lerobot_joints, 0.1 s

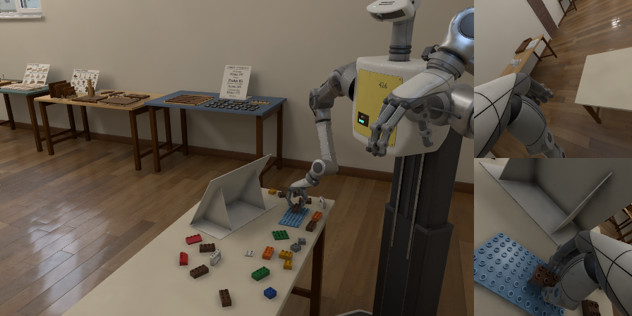R joints -21 69 -71 103 -40 -60 150, 144 -475 41, -1 0 -100, 73 -68 0, 26, tips 15 29 134, 26 71 135, 7 71 135, -11 47 60. L joints -3 83 48 139 93 -99 44, 402 450 666, 0 0 -100, -100 0 0, 104, tips 9 10 133, 25 -112 135, 6 -113 135, -11 -113 131. Torso joints 904. Base. Camera 940 1059 917, -29 -89 -34, -95 32 -2
{"right_j1.pos": -21.2, "right_j2.pos": 69.3, "right_j3.pos": -71.5, "right_j4.pos": 103.4, "right_j5.pos": -39.6, "right_j6.pos": -60.2, "right_j7.pos": 149.8, "right_grip.pos": 25, "right_thumb_x.pos": 15.1, "right_thumb_y.pos": 29.2, "right_thumb_z.pos": 133.8, "right_index_x.pos": 25.7, "right_index_y.pos": 71.1, "right_index_z.pos": 135.3, "right_middle_x.pos": 7.1, "right_middle_y.pos": 71.2, "right_middle_z.pos": 135.3, "right_ring_x.pos": -10.6, "right_ring_y.pos": 46.9, "right_ring_z.pos": 60.1, "left_j1.pos": -2.9, "left_j2.pos": 82.9, "left_j3.pos": 48.0, "left_j4.pos": 139.3, "left_j5.pos": 92.8, "left_j6.pos": -98.8, "left_j7.pos": 44.0, "left_grip.pos": 100, "left_thumb_x.pos": 8.8, "left_thumb_y.pos": 10.0, "left_thumb_z.pos": 133.1, "left_index_x.pos": 24.9, "left_index_y.pos": -112.4, "left_index_z.pos": 134.9, "left_middle_x.pos": 6.5, "left_middle_y.pos": -112.6, "left_middle_z.pos": 135.3, "left_ring_x.pos": -11.3, "left_ring_y.pos": -113.2, "left_ring_z.pos": 131.3, "t1.pos": 903.8, "forward.pos": 0.0, "left.pos": 0.0, "turn_left.pos": 0.0}

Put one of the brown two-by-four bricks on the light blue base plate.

{"right_j1.pos": -21.3, "right_j2.pos": 69.2, "right_j3.pos": -71.4, "right_j4.pos": 103.2, "right_j5.pos": -40.0, "right_j6.pos": -60.1, "right_j7.pos": 150.2, "right_grip.pos": 10, "right_thumb_x.pos": 17.1, "right_thumb_y.pos": 55.2, "right_thumb_z.pos": 124.9, "right_index_x.pos": 23.9, "right_index_y.pos": 58.0, "right_index_z.pos": 131.3, "right_middle_x.pos": 5.8, "right_middle_y.pos": 58.1, "right_middle_z.pos": 129.5, "right_ring_x.pos": -10.6, "right_ring_y.pos": 47.0, "right_ring_z.pos": 60.1, "left_j1.pos": -2.9, "left_j2.pos": 82.9, "left_j3.pos": 48.0, "left_j4.pos": 139.3, "left_j5.pos": 92.8, "left_j6.pos": -98.8, "left_j7.pos": 44.0, "left_grip.pos": 100, "left_thumb_x.pos": 8.8, "left_thumb_y.pos": 10.0, "left_thumb_z.pos": 133.1, "left_index_x.pos": 24.9, "left_index_y.pos": -112.4, "left_index_z.pos": 134.9, "left_middle_x.pos": 6.5, "left_middle_y.pos": -112.6, "left_middle_z.pos": 135.3, "left_ring_x.pos": -11.3, "left_ring_y.pos": -113.2, "left_ring_z.pos": 131.3, "t1.pos": 903.7, "forward.pos": 0.1, "left.pos": 0.0, "turn_left.pos": 0.0}
